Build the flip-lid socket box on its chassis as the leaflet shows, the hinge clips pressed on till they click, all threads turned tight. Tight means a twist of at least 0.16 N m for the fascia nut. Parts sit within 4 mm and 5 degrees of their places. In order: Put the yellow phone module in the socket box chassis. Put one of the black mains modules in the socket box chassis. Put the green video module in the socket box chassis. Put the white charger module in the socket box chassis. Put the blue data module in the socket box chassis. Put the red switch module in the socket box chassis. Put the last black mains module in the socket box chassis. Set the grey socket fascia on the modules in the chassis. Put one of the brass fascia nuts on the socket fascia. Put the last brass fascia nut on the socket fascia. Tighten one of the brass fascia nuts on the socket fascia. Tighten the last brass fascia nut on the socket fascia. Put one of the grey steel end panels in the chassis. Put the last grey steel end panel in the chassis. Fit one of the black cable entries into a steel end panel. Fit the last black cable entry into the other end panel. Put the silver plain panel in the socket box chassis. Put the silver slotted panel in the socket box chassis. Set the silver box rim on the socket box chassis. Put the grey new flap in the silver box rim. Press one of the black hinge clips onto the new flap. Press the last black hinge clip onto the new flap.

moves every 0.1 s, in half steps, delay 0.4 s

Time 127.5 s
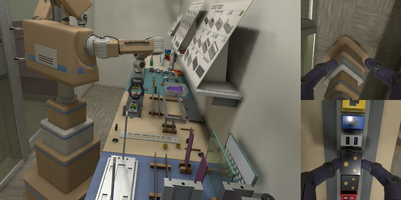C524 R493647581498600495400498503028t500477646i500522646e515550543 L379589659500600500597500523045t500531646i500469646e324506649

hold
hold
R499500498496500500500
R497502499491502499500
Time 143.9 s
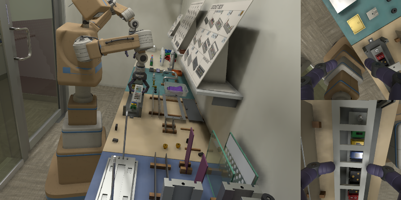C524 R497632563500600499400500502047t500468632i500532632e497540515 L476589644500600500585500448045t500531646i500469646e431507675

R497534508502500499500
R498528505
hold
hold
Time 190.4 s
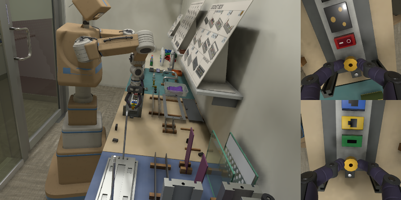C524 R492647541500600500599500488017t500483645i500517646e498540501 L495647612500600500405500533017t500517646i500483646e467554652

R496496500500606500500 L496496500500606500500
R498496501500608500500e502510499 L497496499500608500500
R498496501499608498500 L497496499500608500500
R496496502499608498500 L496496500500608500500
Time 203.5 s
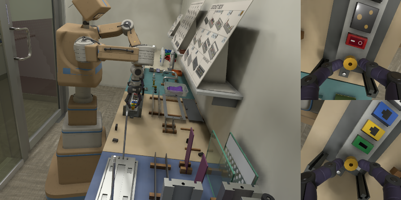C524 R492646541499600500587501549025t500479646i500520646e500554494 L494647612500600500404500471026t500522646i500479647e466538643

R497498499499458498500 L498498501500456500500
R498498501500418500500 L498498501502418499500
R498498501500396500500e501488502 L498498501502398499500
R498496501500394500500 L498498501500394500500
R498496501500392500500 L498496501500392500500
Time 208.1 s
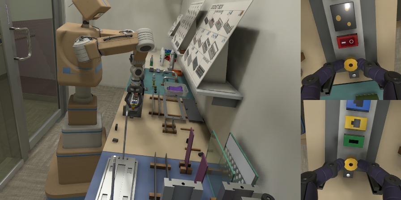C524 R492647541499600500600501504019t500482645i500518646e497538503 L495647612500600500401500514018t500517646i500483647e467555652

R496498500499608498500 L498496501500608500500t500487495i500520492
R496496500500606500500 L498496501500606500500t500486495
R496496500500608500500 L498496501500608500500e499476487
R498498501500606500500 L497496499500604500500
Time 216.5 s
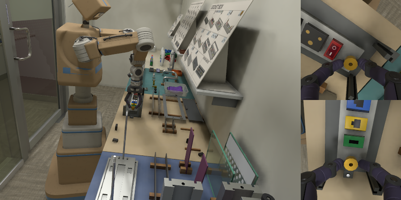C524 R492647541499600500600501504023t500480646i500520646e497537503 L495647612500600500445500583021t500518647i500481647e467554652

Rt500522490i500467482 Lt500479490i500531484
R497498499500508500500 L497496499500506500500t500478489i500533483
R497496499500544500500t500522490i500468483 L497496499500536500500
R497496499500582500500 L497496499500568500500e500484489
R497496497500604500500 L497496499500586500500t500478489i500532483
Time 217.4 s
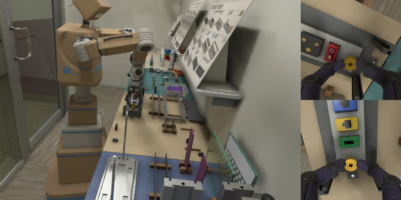C524 R492647541499600500597501474016t500484645i500517646e498538502 L495647612500600500467500595016t500516646i500484646e467552651

R496496500500608500500 L497496499500590500500
R496496500500606500500 L496496500500588500500
R496496502500606500500e503510492 L496496500500588500500
R496496502502608499500 L496496500500588500500
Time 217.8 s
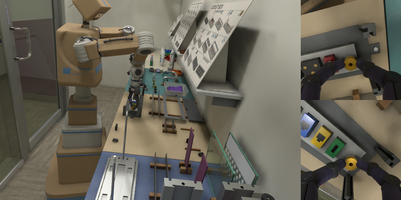C524 R492647541500600500551500414016t500484645i500516645e498541500 L495647612500600500530500595016t500516646i500484646e467548650

R496496502500606500500 L496496500500588500500
R496496502500606500500e501510497 L496496500500588500500e500494494
R496496502500606500500 L496496500500588500500e501504502
R496496502500608500500 L496496502500590500500
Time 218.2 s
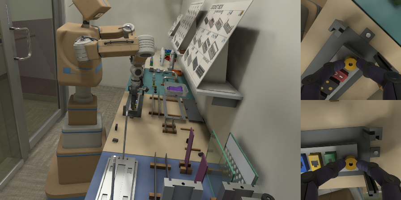C524 R492647541500600500476500403016t500484645i500516645e499544499 L495647612500600500582500558016t500516646i500484646e467544647

R496496502500608500500 L496496502500588500500e501502497
R496496502500606500500 L496496502500588500500
R496496502500606500500 L496496502500588500500e501504502
R496496502500606500500 L496496502500588500500
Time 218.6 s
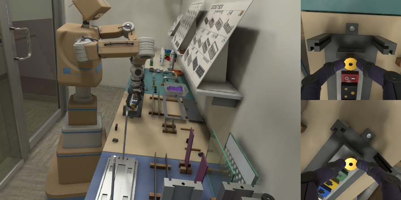C524 R492647541500600500414500448016t500483645i500516645e499546497 L495647612500600500600500497016t500516646i500484646e467543646

R498496501500608500500e502508499 L496496502498588501500e500504500
R498496501500610500500 L496496502500590500500
R498496501499606498500 L496496502499588498500e501506502
R498496501500608500500 L496496502499590498500
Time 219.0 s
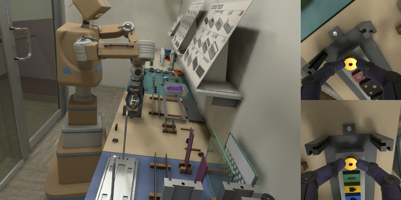C524 R492647541500600500403500523016t500483645i500516645e500549496 L495647612500600500578501437016t500516646i500484646e467543645

R498496501500608500500 L498496501498588501500e502508504
R498496501500608500500 L498496501500590500500
R498496501500600500500e500492504 L498496501500584500500e501506502
R498496501500564500500 L498496501500552500500
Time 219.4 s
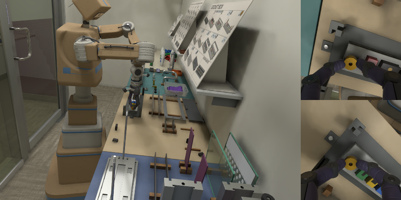C524 R492647541500600500447500585016t500483645i500516645e500551495 L495647612500600500525501403016t500516646i500484646e467542645

Rt500515493i500477489 L498496501500522500500
Rt500513495i500480492
Rt500514494i500478490
R498496501500504500500t500518492i500474487 L498496501500504500500
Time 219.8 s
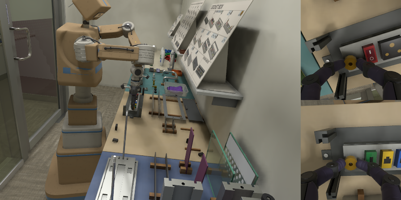C524 R492647541499600500520500598016t500483645i500516645e500553495 L494647612500600500463500407016t500516646i500483646e467543646

R498496501500526500500t500520491i500471485 L498496501500526500500
R498496501500544500500t500521490i500469484e500500500 L498496501500546500500
R498496501499536498500t500519491i500473486 L496496502500536500500
Rt500516493i500477489
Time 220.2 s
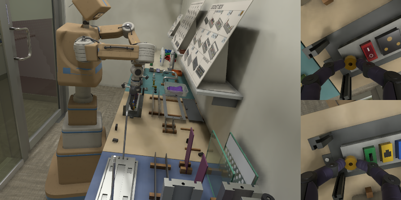C524 R492647541499600500531500595016t500483645i500516646e500552495 L495647612500600500455500411016t500516646i500483646e467543646

Rt500518492i500474487
Rt500520491i500471485
Rt500521490i500470484 L496496502500508500500
L496496502499532498500
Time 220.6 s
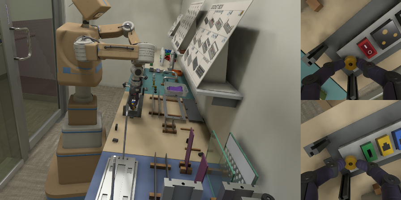C524 R492647541499600500551500586016t500483645i500516645e500552495 L495647612500600501437500422016t500516646i500483646e467541644

L498496501499554498500
L498496501500544500500
hold
hold
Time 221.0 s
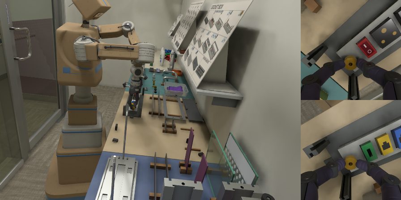C524 R492647541500600500551500586016t500483645i500516645e500552496 L495647612500600501433500425016t500516646i500483646e467541644

R496496502
L494498507500504500500
L494498507500524500500
L494496507501542502500
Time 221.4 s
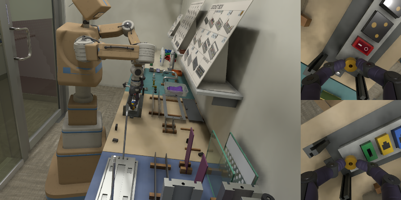C524 R492647541500600500551500586016t500483645i500516645e500552496 L495647611500600500418500443015t500516645i500484646e466540643

L494496507501534502500
hold
hold
hold
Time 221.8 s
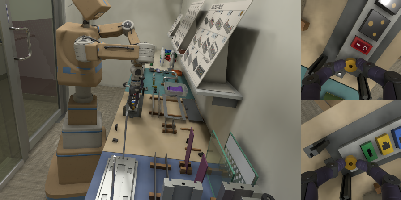C524 R492647541500600500551500586016t500483645i500516645e500552496 L495647611501600500411500454015t500516645i500484646e466539643

Rt500511496i500484494 Lt500488495i500517493
Rt500499500i500499500 Lt500499500i500501500
Rt500498500i500502500 Lt500502500i500498500
Rt500496500i500504500 Lt500504500i500496500
Rt500496500i500504500 Lt500506500i500495500
Ri500503500 L498498501t500506500i500495500
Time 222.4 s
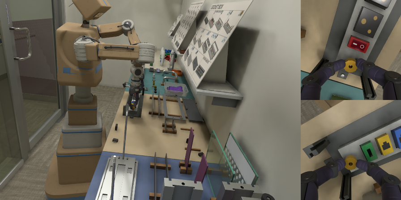C524 R492647541500600500551500586016t500483645i500516646e500552496 L495647611500600500407500463016t500516646i500484646e466539642

Ri500503500 Lt500504500
Rt500499500i500503500 Li500498500
R498490501t500499500 L498490501
R497478499 L498478501
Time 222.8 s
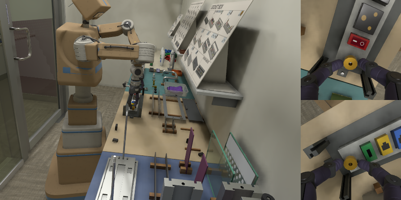C524 R492647541500600500551500586025t500478645i500520646e500552496 L494647612500600500407500463026t500522646i500479646e466538642

R497466499 L496466502
R496464502t500499500e497470497 L496464502
R498470501e496470500 L498472501
R498484501e498486501 L498486501
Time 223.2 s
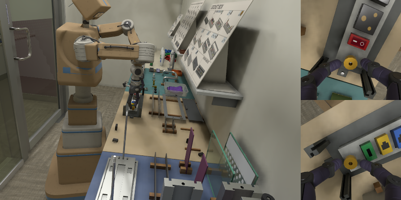C524 R492646541500600500552500586029t500477645i500523646e500552496 L495646612500600500407500463032t500524646i500476647e466538642

Re500496500
hold
hold
R502484495500498500500t500504500i500496500 L494482502500496500500
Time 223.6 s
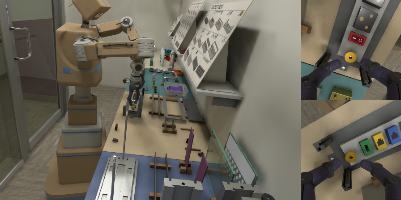C524 R492640541500600500552500586031t500476646i500523646e499546495 L495640612500600500407500463032t500524646i500476647e464534643

R509474490500492500500 L492468507500490500500
R518470482500482500500 L490456513500474500500
R526472474500470500500t500504500i500496500 L487450520500458500500
R537474463500456500500t500501500i500498500 L485448526500446500500
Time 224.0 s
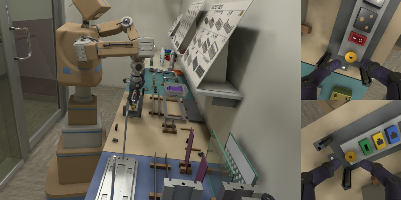C524 R492639541500600500551500586031t500476646i500523646e499545495 L495640612500600500407500463032t500524646i500476647e464534643

R545476458499444498500t500508498i500487496 L483448528500438500500
R547482457499440498500t500502500i500496499 L483450526500436500500
R545484458499436498500t500510497i500486495e487484468 L483452528501434502500
R544486459497436499500t500501500i500499500 L483456528501436502500
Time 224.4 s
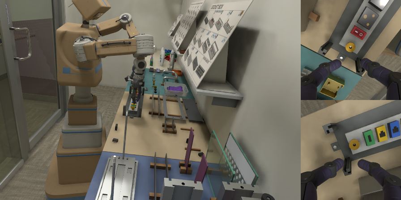C524 R497634536500600500536500593021t500481645i500519646e498542490 L493631615500600500418500443032t500524646i500476647e462529647

R541488462497438499500t500497501i500505502 L483460528501436502500
R541490462499438498500i500509504 L483458526500436500500
R539492463499438498500t500496502 L483460526500436500500
R541494462497436497500 L483458526502434499500
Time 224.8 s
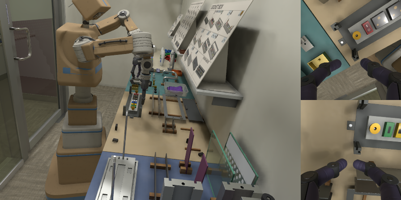C524 R507631527500600500493500600005t500488644i500509643e495539481 L490621621500600500453500412032t500524646i500476647e457523656

R539494463497438497500 L483460528501436502500
R540496460497438499500e496492495 L482460529501436502500
R541496462499436498500e497492497 L482460529501436502500
R543498461499438498500e501506497 L480458532500436500500
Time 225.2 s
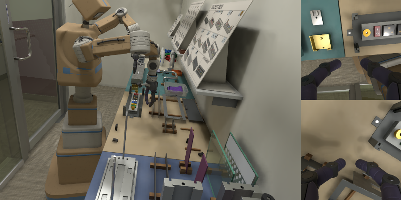C524 R516629519501600500450500587016t500483646i500516647e493537476 L487612626500600500498500400032t500524646i500476647e452520663

R544500459497438497500e503514497 L480456532500436500500
R545504456497438497500e506520500 L480458532501442502500
R548508454497440499500e508520503 L480460530501448502500e471476508
R542512459499452498500 L481462527501456502500e467472505
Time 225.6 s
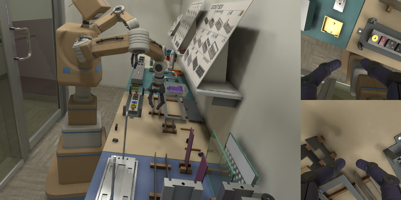C524 R525629511501600500417501556017t500483646i500516647e492536474 L484604632500600500544500410032t500524646i500476647e447517669

R534514467498466496500 L483464526500462500500e470478506
R523520476498480496500e510524509 L485466526500478500500
R516522485e510528509 L486472523501490502500
R508514493e507520508 L491482515
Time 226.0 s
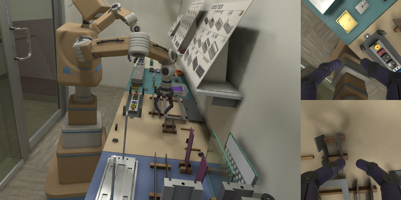C524 R536631501502600500401502516017t500483646i500516647e492539473 L480596639500600500576500435032t500524646i500476647e440514674

R501502497e505508507
R497496499500500500500e505506507
Re503502507
hold
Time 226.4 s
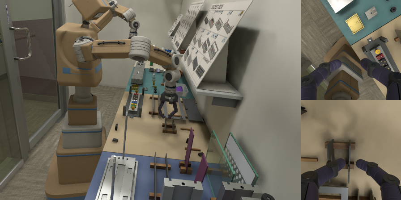C524 R541636496503600500400503504017t500483646i500516647e494543473 L477590644500600500585500447032t500524646i500476647e434510676

hold
R496506502499500498500
R496520502
R498528501499500498500
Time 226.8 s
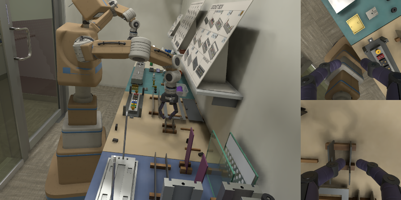C524 R541636496503600500400503504017t500483646i500516647e494544473 L477590644499600500585501447032t500524646i500476647e433509676

R499530503e507532501
R498526501e506532500
R498520501
R498510501
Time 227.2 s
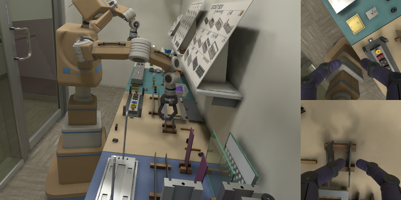C524 R541639496503600500400503504017t500483646i500516647e494545473 L477589644499600500585501447032t500524646i500476647e433510676

hold
hold
Rt500506500i500495500
hold
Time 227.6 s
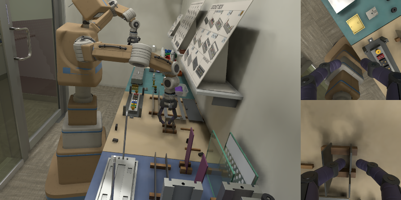C524 R541644496504600500400504504017t500483646i500516647e495550473 L477590644499600500585501447032t500524646i500476647e433509676

Rt500506500i500495500
Rt500506500i500494500
Rt500505500i500495500
Rt500506500i500494500
Rt500501499i500498499
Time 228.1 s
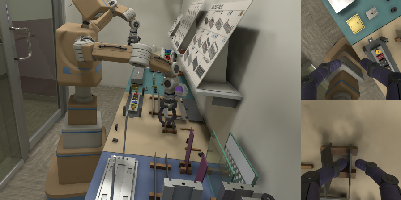C524 R541645496504600500400504504010t500487646i500514647e495551473 L477589644499600500585501447032t500524646i500476647e433509676

Rt500510495i500484492
Rt500520488i500470481
Rt500527483i500463473
Rt500525484i500464475
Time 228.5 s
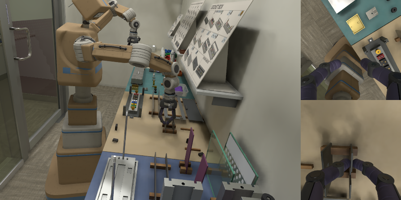C524 R541644496504600500400504504000t500492647i500509647e495551473 L477589644499600500585501447032t500524646i500476647e433509676

R496494502
R496480502
R496464502
R494456502
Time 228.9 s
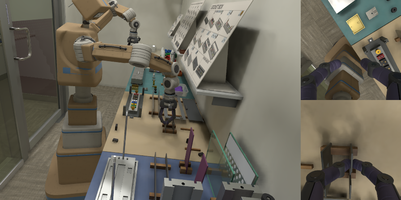C524 R541645496504600500400504504000t500494645i500507646e495551473 L477589644499600500585501447032t500524646i500476647e433509676

R491454506500496500500
R478454515498482501500
R464452528498468501500
R452456537498454501500
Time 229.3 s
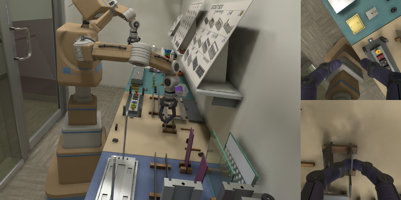C524 R541641497504600500400504504000t500494645i500507646e494549473 L477589644499600500585501447032t500524646i500476647e433509676

R444462542499442503500
R443470545499436503500
R444474544497436503500
R447478541497438503500e500478515
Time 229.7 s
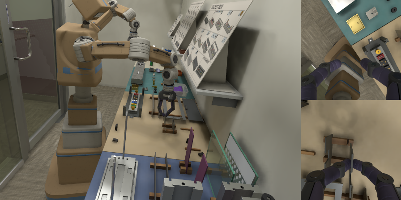C524 R537632500504600499400504491000t500494645i500507646e493543471 L477589644499600500585501447032t500524646i500476647e433509676

R449480540499440503500e498474516
R454484536499448503500e500480515
R458488530500454504500
R453490534500450504500
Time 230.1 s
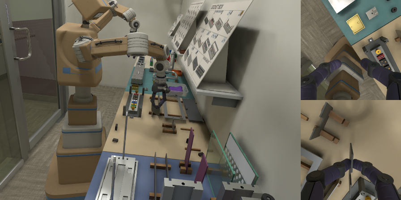C524 R526626509504600499414503450000t500494645i500507646e491538470 L477589644499600500585501447032t500524646i500476647e433509676

R447490541501444502500
R440492548501438502500
R438496549499440503500
R443502545499450503500
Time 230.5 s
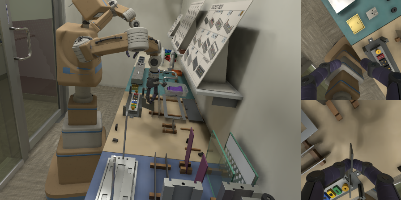C524 R517623516502600499440501420000t500494645i500507646e490534473 L477589644499600500585501447032t500524646i500476647e433509676

R452508537501464502500
R467516524501478502500
R478522515501490502500
R488514507
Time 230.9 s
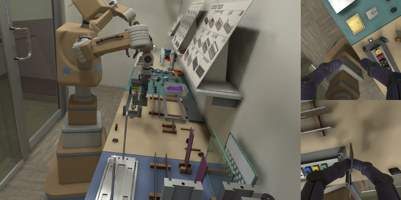C524 R505622525502600500478500402000t500494645i500507646e491531478 L477589644499600500585501447032t500524646i500476647e433509676

hold
hold
hold
hold
